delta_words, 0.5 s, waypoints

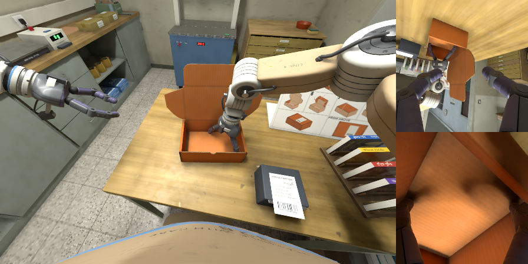R 102 486 314, -7 100 -5, 57 0 -82, 126, tips 0 -81 142, 0 80 142. L -249 268 303, 72 64 26, -44 13 89, 62, tips 0 39 146, 0 -39 147. Base. Head 0 52. Camera 1359, 0 79 62, 100 0 0

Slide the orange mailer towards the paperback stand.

R left 1 tipaway 0t500500500i500502500 L left 1 tipaway 0 open 1t500500500 B506508466
